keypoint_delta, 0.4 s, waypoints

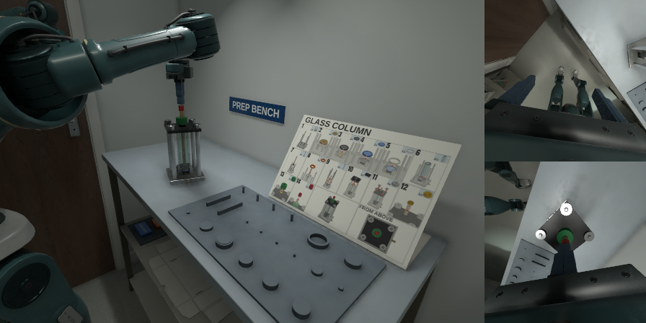R -213 119 894, 0 100 0, 13 0 99, 0. L -614 73 873, 0 100 0, 97 0 -25, 110. Base. Camera 412, 1 36 93, 100 -3 0

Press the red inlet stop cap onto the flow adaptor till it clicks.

R500504500500500500500500500
